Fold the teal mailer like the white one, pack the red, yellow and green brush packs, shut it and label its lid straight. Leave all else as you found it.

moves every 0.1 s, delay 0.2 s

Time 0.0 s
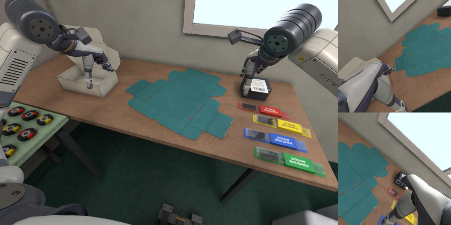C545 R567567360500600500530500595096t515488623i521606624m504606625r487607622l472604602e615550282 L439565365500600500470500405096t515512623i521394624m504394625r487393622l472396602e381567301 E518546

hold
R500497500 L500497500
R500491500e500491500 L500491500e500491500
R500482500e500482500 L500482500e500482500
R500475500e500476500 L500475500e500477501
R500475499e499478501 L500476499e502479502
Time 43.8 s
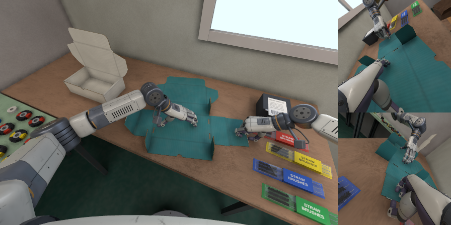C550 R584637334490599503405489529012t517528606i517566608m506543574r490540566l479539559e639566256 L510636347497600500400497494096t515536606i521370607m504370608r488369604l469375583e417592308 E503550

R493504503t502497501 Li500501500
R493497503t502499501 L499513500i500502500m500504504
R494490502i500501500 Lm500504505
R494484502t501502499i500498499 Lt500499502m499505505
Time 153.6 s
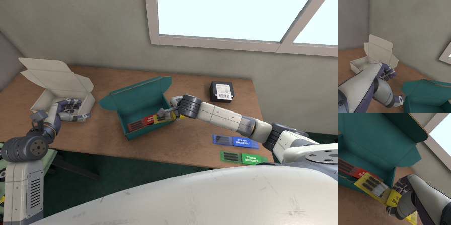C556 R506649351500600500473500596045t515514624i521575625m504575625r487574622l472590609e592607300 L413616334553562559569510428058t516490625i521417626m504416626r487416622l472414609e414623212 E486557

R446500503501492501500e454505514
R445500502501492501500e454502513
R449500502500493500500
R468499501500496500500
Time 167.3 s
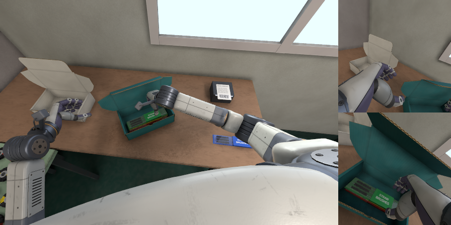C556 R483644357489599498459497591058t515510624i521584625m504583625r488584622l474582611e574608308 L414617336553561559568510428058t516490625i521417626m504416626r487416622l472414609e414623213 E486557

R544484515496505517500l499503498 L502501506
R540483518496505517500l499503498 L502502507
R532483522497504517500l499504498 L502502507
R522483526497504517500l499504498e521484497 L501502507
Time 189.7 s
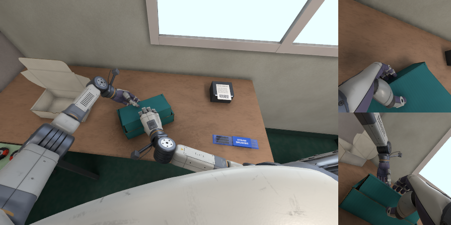C556 R473645338476581553465442574052t515514625i521580625m504581625r487581621l473583609e573626271 L458656370578550463507435425061t519494625i521420625m505416625r488416621l473419609e416594290 E486557

R501508498 Lt497495499
Rm500499500 Lt498497499i500498500m499501500
R500501500 Lt498499500
Lt498500500i500498500m499500500
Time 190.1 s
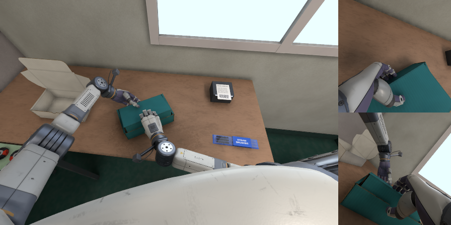C556 R473649337474579556467438571053t515514625i521581625m504581625r487581621l473583609e574627270 L458657370578551464507435424057t517490625i521420625m505416625r488416621l473419609e416594289 E486557

R500502500501500500500 L500502499499500500500t498500500
R501509498503500501500i499499500 L499502501
R502518496505500502500m500498500 L498502504t498500500i500499500
R502522496506499503500 L498500506t498499500r500499500l500494500
R501521497506499503500i500498501 L498496506t499500500i500498500
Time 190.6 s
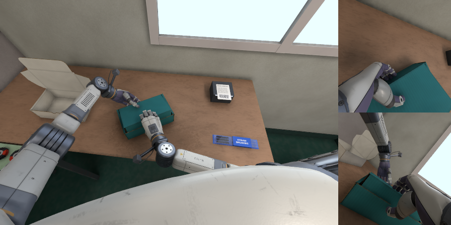C556 R473650337473577558467437570053t515514625i521581625m504581625r487581621l473583609e575627269 L458657370578551463507434425059t517491624i521417625m504416625r488416621l473419609e416594290 E486557

R501519498505500502500 L498494506i500499500
R500517498505500502500m499497500 L498493505
R500511499i500497500 L499495503
hold
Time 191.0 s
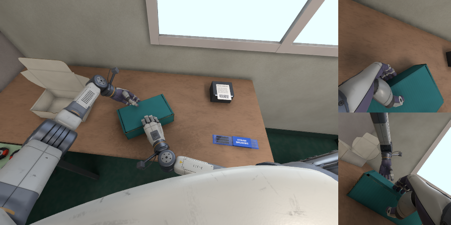C557 R473658336470571564469430564053t515514625i521581626m504581625r487581621l473583609e574627266 L457656372578550463507434425059t515490624i521416625m504416625r488415621l473413609e418592292 E486557

Ri500497499
hold
R501501501t500506500i500499500m501498500r500494500l500494500 L500499500t500494500i500506500m500506500r500506500l500507500
R505490501t500512500i501500500m501499500r500488500l500488500 L497488501501500500500t500488500i500512500m500512500r500512500l500513500
R512479503500501500500t500508500r500492500l500493500 L494477501502501501500t500488500i500512500m500512500r500512500l500512500
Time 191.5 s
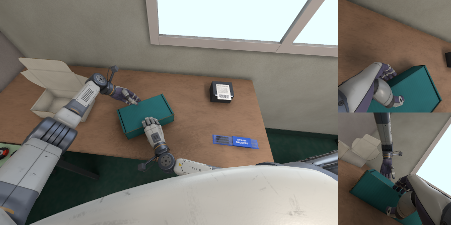C556 R473660336469568566470427561053t515514625i521581626m503582626r487581621l473583609e574627266 L457655373578551463507434425059t515490624i521416625m504416625r488415621l473413609e419591293 E486557

R525477509502504501500t501502499i500495499m500497499r500498500l500499500 L494477499507503504500t500489500i500512500m500512500r500512500l500511500
R538483515504506501500t501503498i499492499m500494499r500500501l500501500e527491502 L496483497512505507500t500491500i500505500m500505500r500505500l500505500
R545487518504507501500t500503500i500491500m500490500r500496500l500496500e530489503 L498487496514506508500t500497500i500505500m500505500r500505500l500504500
R546488520504507501500t500502501i500491501m500490501e529488502 L498487497514506508500i500501500m500501500
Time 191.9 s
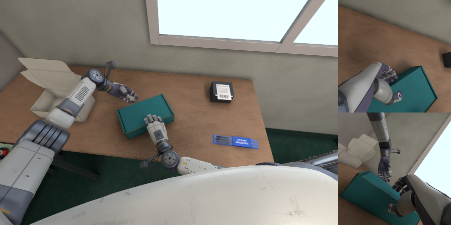C557 R479654337470568567472426562042t515523625i521580625m504580625r487572621l473574609e579626265 L455648373576554464507438422033t515478625i521430625m504430625r488429621l473428609e412591290 E486557

R545489519505507501500t499501501i500496501m500496501e527488501 L498488496514506508500t500496499i500504500m500502500
R545488519505507501500i500499500m500499500 L497488495515506508500t500499500i500501500
R545488519505507500500t500507499i500497499m500498499 L497487496515506508500t500495499i500503499m500502499e481498487
R545488519505508500500t500501500i500498500 L498487496514505508500t499500500i500499500m500501500
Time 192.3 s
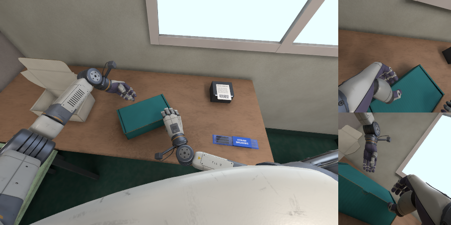C557 R498649346476563574479422559029t515525625i521569626m504569626r487568621l473570609e591621266 L453643372565570471507457410024t515473624i521434625m504434625r488434621l473432609e403593283 E486557

R545489519505508501500m500498500 L498488496514505508500i500499500
R546491518505507501500 L498490495515506508500t500501500m500499500
R547499513504507501500 L497494495514506509500
R548507509504507501500e519485498 L497498496514506509500
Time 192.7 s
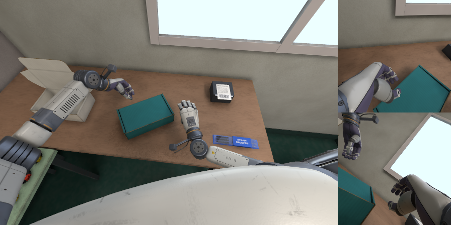C557 R518643354484557580486418556025t515527624i521567626m504568625r487568621l473570609e602615266 L452638371554582483503478403021t515471624i521435625m504435625r488434621l473432609e396592278 E486557

R549511506505507500500e516486498 L497501496514506508500
R550512506505508500500e514488498 L496502496515506508500
R549512506504508501500 L496502496515506508500
R548512506504507501500 L496501495514506508500
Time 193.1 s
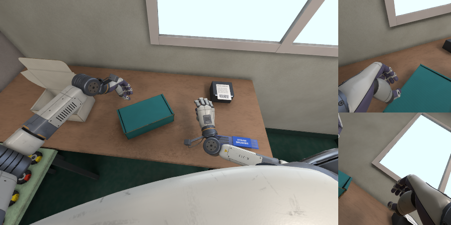C556 R539644359491552585492414551026t515527625i521567626m504567625r487568621l473570609e610609265 L450637369542591497496499400022t515471624i521435625m504434625r488434621l473432609e392593272 E486557

R549512506505507500500 L496502495514506508500
R549512506505508500500 L497502495515506508500
R549512506504508501500 L497502495515506508500
R545510505504507501500 L496502496513505508500
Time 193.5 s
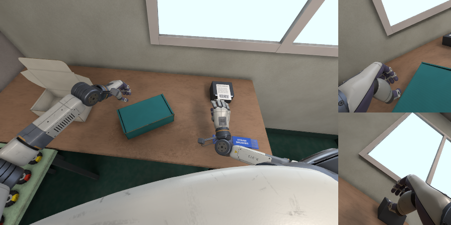C556 R560649362500546589498411546026t515527625i521567626m504567625r487568621l473570609e615605264 L448637368531594514486519403022t515471624i521435625m504434625r488434621l473432609e389594266 E486557

R529507503 L497501498508503505500
R510503501501502500500
hold
L500501500500500500500
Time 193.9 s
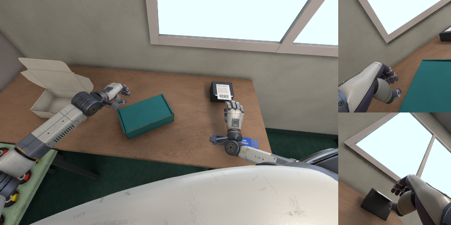C556 R578653364507541591503409541026t515527625i521567626m504567625r487568621l473570609e616603264 L446638367522593529476534409022t515471624i521435625m504434625r488434621l473432609e387597260 E486557

hold
hold
hold
hold
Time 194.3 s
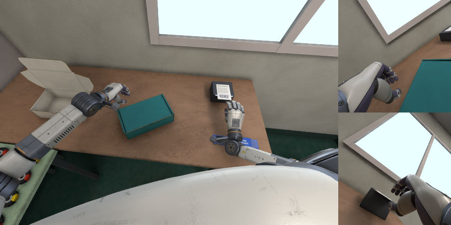C556 R578653364508540591503409540026t515527625i521567626m504567625r487568621l473570609e616604264 L446638367522593529476534409022t515471624i521435625m504434625r488434621l473432609e387597260 E486557

R501502512
R502505523
R502506528
R502506526
R502503521
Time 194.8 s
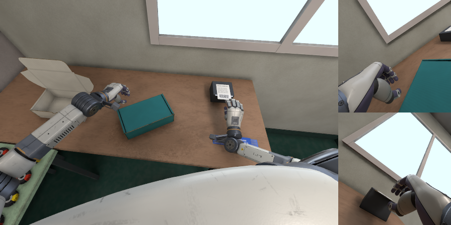C556 R578654369508540591504409540026t515527625i521567626m504567625r487568621l473570609e614605267 L446638367522593529476534409022t515471624i521435625m504434625r488434621l473432609e387597260 E486557

R502501516
R501501513
R501501512
hold
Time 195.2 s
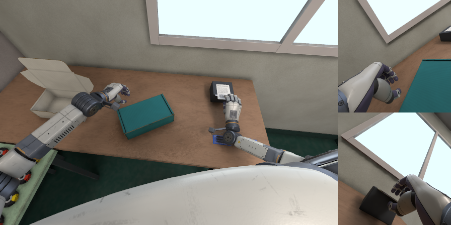C557 R579656378508540591503409540026t515527625i521567626m504567625r487568621l473570609e610607272 L446638367522593529476534409022t515471624i521435625m504434625r488434621l473432609e387597260 E486557

R500500503
R500500500
hold
hold
hold
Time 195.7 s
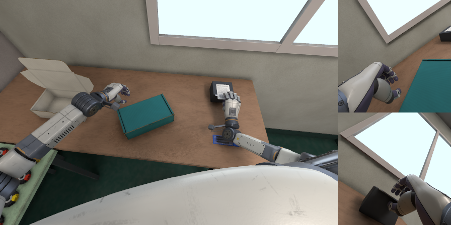C556 R579656381508541591504409540026t515527625i521567626m504567625r487568621l473570609e609608274 L446638367522593529476534409022t515471624i521435625m504434625r488434621l473432609e387597260 E486557

Rt500505500i500494500m500495500r500496500l500495500
hold
Rt500505500i500493500m500495500r500496500l500495500
Rt500505500i500493500m500495500r500496500l500495500
Rt500505500i500493500m500495500r500496500l500495500
Rt500505500i500493500m500495500r500495500l500495500
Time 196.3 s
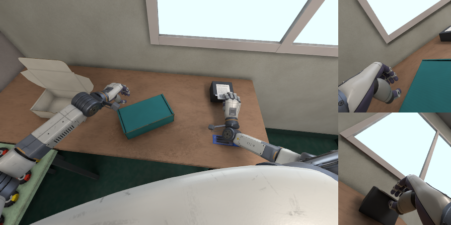C556 R579656381508540591504409540016t515531625i521561626m504562625r487564621l472565609e609608274 L446638367522593529476534409022t515471624i521435625m504434625r488434621l473432609e387597260 E486557

Rt500505500i500494499m500495500r500495500l500495500
Rt500505500i500498499m500495500r500495500l500495500
Rt500505500m500494500r500495500l500495500
Rt500503499i500495499m500499499r500491500l500492500
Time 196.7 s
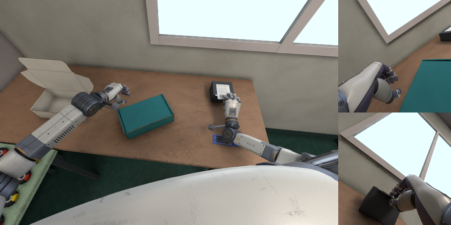C556 R579656381508540591504409540003t515537625i521554626m504556626r487558621l472559609e609608274 L446638367522593529476534409022t515471624i521435625m504434625r488434621l473432609e387597260 E486557

Rt501508497i499492498m500498498
Rt501513494i499489496m500497497
Rt502515494
Ri499490496m500496498r501496498
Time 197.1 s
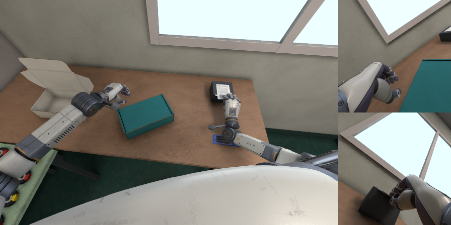C556 R579656381508540591503408540000t515539625i521553626m504554625r487551622l472550609e609608274 L446638367522593529476534409022t515471624i521435625m504434625r488434621l473432609e387597260 E486557

Rm500497499
Rt501514495
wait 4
R500499499500500500500
R500494498502500500500
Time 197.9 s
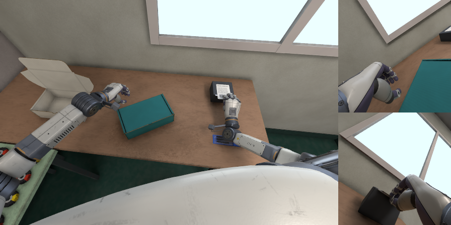C556 R579655381508540591503408540000t515540624i521553626m504553625r487551622l472549609e609608274 L446638367522593529476534409022t515471624i521435625m504434625r488434621l473432609e387597260 E486557

R500488495504500500500
R499481489505500500500
R494477485505499500500
R487477486505498500500t502511496i499490496
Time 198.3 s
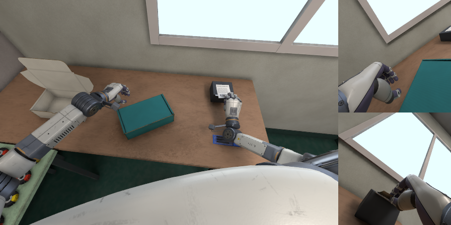C557 R579652380508537593503407536000t515542624i521552626m504553625r487548621l472549609e610607273 L446638367522593529476534409022t515471624i521435625m504434625r488434621l473432609e387597260 E486557

R475480487504496500500
R462483489503494500500
R454483489502493501500
R451483490501493501500
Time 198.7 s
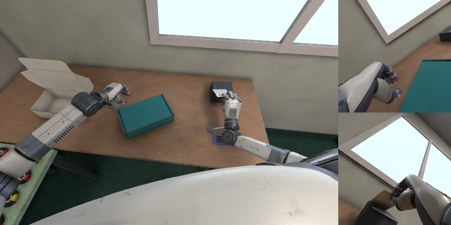C557 R571643374505531595501405531000t515542624i521552626m504554625r488547621l472549609e613605270 L446638367522593529476534409022t515471624i521435625m504434625r488434621l473432609e387597260 E486557

R451485490501493501500e492506503
R450487489501492501500
R451491489501492501500
R450496489501492501500
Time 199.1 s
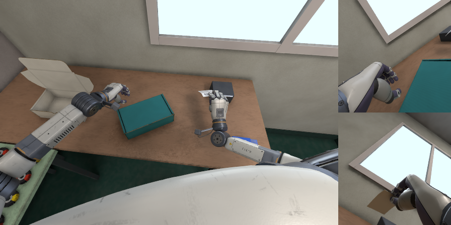C556 R550636370495529595500404529000t515542624i521552626m504554625r488547621l472549609e611608270 L446638367522593529476534409022t515471624i521435625m504434625r488434621l473432609e387597260 E486557

R449500489501492501500
R449501489501493500500
R449500490501493500500
R449501489501492501500
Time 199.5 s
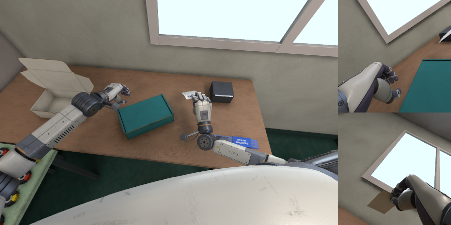C556 R528634365484528595498404528000t515542624i521552626m504554625r488547621l472549609e603613271 L446638367522593529476534409022t515471624i521435625m504434625r488434621l473432609e387597260 E486557

R449500489501492501500
R449501489500492501500
R448500489500492501500
R449500489501492501500
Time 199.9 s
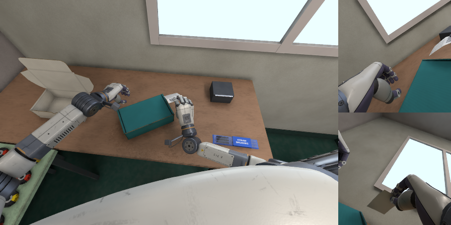C557 R506634360474526593495404526000t515542624i521552626m504554625r488547621l472549609e592619273 L446638367522593529476534409022t515471624i521435625m504434625r488434621l473432609e387597260 E486557

R450500490501492500500
R449501490501492500500
R456504489500493501500
R468509490500495501500
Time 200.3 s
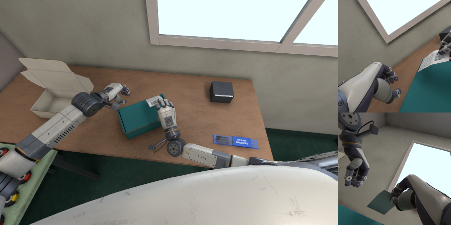C556 R484634355463525590493403524000t515542624i521552626m504554625r488547621l472549609e579624276 L446638367522593529476534409022t515471624i521435625m504434625r488434621l473432609e387597260 E486557

R483515491500497500500 L502501500
R495519492 L504505500
R503518493498499499500 L507510501
R504514493497500499500t502510496m500496498 L511515502
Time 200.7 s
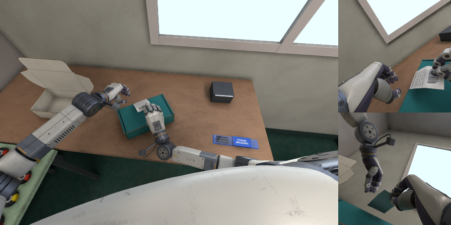C556 R472639351457524587493403523000t515542624i521552626m504554625r488547621l472549609e569626277 L447639367522593529476534409022t515471624i521435625m504434625r488434621l473432609e387597260 E486557

R503509494498500499500 L510514502500499500500
hold
R501501500 L501502500
L500500500
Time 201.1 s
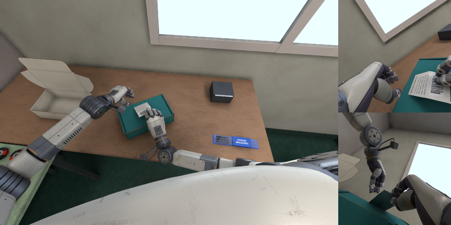C557 R473644348457527586491404526000t515542623i521552626m503554625r488547621l472549609e569626276 L450644368522593529477534409022t515471624i521435625m504434625r488434621l473432609e391601261 E486557

hold
R500499501500501500500 L504500502
R499498501500503500500 L510502504
R498498501499505500500 L515504506
R498500501499505500500 L516505507500501500500
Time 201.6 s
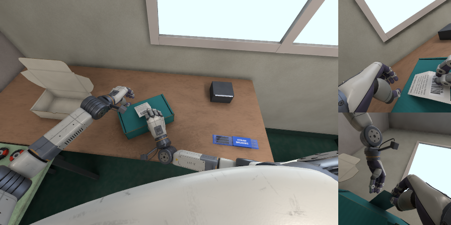C556 R473644348458527586491404526000t515542623i521552626m503554625r488547621l472549609e570626276 L451644368522593529477534409022t515471624i521435625m504434625r488434621l473432609e392601261 E486557

R498502500500503500500 L515505506
R499504500 L513505505
R500505500 L512506504
R500506500 L511506505
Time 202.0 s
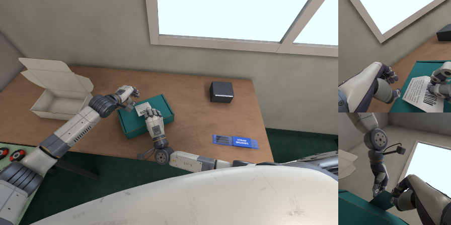C556 R473644349463528589493404527000t515542623i521552626m503554625r488547621l472549609e566627274 L457646371522593529476534409022t515471624i521435625m504434625r488434621l473432609e397604265 E486557

R500505500 L509505504
hold
hold
hold
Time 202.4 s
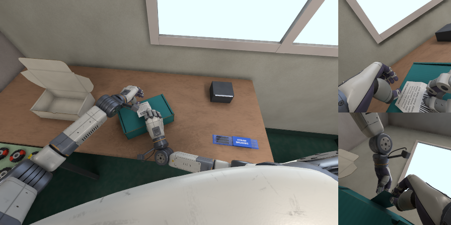C557 R473646349463528589493404527000t515542623i521552626m503553625r488547621l472549609e565627274 L462648372522593529476534409022t515471624i521435625m504434625r488434621l473432609e401606267 E486557

hold
L503504502
Rt501510497i499490496m501495498 L506509503
L505511503
L502511501
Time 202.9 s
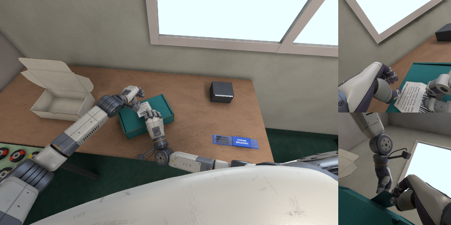C556 R473646349463528589493404527000t515542623i521552626m503553625r488547621l472549609e565627274 L462649373522593529476534409022t515471624i521435625m504434625r488434621l473432609e402606267 E486557

L500508500t500502501
hold
Lt499507502
Lt498508502
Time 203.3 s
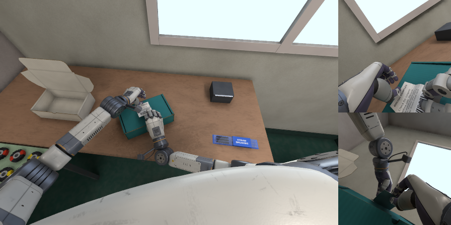C556 R473647349463528589493404527000t514541624i521551626m504553625r488547621l472549609e565627275 L464652374522593530476535409017t516467623i521435625m504434625r488434621l473432609e404607268 E486557

Rt501508497i499492497m500497498 Lt498509502
R500499500t500503499i500497499m500499499 Lt498510502
R500497500t500499500i500501500m500501500r500501500l500501500 Lt497511502
R500497501t500497500i500504500m500503500r500504500l500504500 Lt497512503
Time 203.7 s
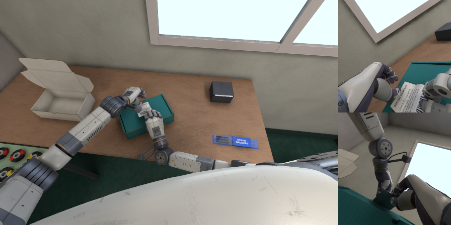C556 R473646349463528589493404527000t514541624i521551626m504553625r488547621l472549609e565627275 L464652374522593529476535409017t516466623i521435625m504434625r488434621l473432609e404607268 E486557

R500497500t500495500i500505500m500505500r500506500l499505500 Lt497513503
R503497494t500481500i500516500m500512500r499520501l499521501 Lt497514502
R506498488t501474499i500521500m500516500r500524501l500522500 Lt498514502
R509498483499499499500t501476499i500515500m500513501r500518501 Lt498515502
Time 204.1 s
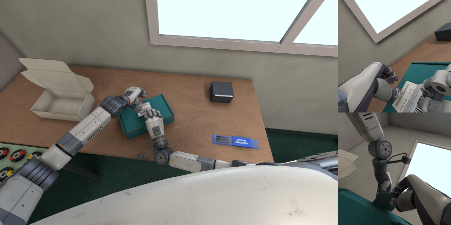C556 R473645349463527589493404527002t514538624i521555626m504556625r488551620l472552609e566627274 L464651374522593530476535409018t515468624i521435625m504434625r488434621l473432609e404607268 E486557

R510499480498498499500t501484499m500509501l501509499
R512500477496496498500m500504500r500503500l501504500 Lt497516502
R512500477495495498500t500497500
R508499485t500501500 Lt497517502
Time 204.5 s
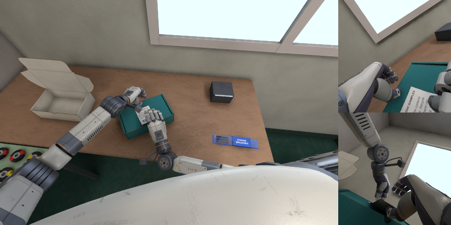C556 R476644342462529588492404528048t515511623i521574626m504572626r487574622l472575609e572627270 L464651374522593530476535409019t515468624i521435625m504434625r488434621l473432609e404607268 E486557

R503500494t500504500 Lt497516502
R500501500500499500500t500506500 Lt497516502
Rt500506501 Lt497516502
Rt500506501
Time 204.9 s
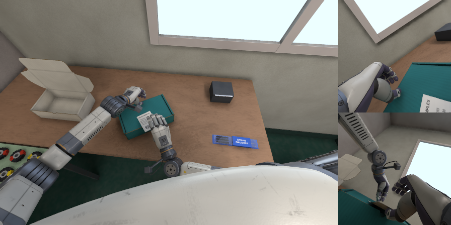C556 R480644335459534585489406532050t515510623i521574626m504574625r487575622l473577610e579626267 L464651374522593530476535409021t515470624i521435625m504434625r488434621l473432609e404607268 E486557

Rt500505501 Lt497516501
Rt499504500
R499500502t499503500
hold
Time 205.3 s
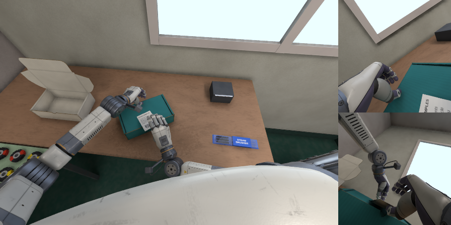C556 R480644335458534584488406532042t516517624i521574626m504574625r487575622l473577610e579626267 L464651374522593530476535409022t515472624i521435625m504434625r488434621l473432609e404607268 E486557

Lt497515502
R499500501
hold
hold
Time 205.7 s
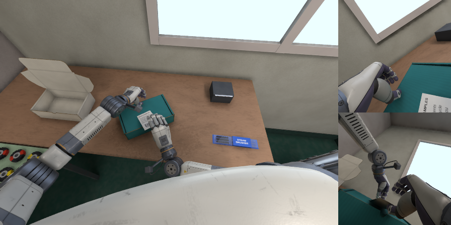C556 R480644335458534584488406532040t515520624i521574626m504574625r487575622l473577610e579626268 L464651374522593530476535409023t515473624i521435625m504434625r488434621l473432609e404607268 E486557

Rt500499500
Ri500494499m500495500r500495500l500496500 L497506498499501501500
L496501497499504501500t497514501e489490504
Ri500494500m500495500r500495500l500496500 L495496497499506500500e483484506
Ri500496500m500495500r500495500l500496500 L495492497500507500500t498510501e482482506
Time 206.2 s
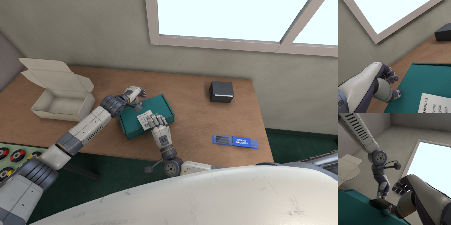C556 R479644335458534584488406532039t515519624i521573626m504573625r487574622l472576610e579626268 L464651374522593530475535409023t515473625i521435625m504434625r488434621l473432609e404607268 E486557

Ri500496500m500495500r500495500l500496500 L496490497500508500500t499504500
Ri500495500m500495500r500495500l500495500 L497490497500508500500t502491499
Ri500496500m500495500r500495500l500495500 L496493496500508500500t502488499
Ri500496500m500495500r500495500l500494500 L496496496500509499500t502489499
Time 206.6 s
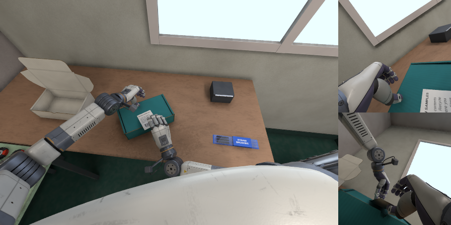C557 R480644335458534584488406532032t515519624i521566625m504566625r487567622l472570610e579626267 L463648372525593527466534412036t512485626i521435625m504434625r488434621l473432609e397599271 E486557

Ri500495500m500495500r500494500l500494500 L494498496500510499500
Rm500495500r500494500l500494500 L494499497500510500500
Ri500495500m500495500r500494500l500494500 L494499497499510500500
Ri500495500m500495500r500494500l500494500 L495499496499509500500
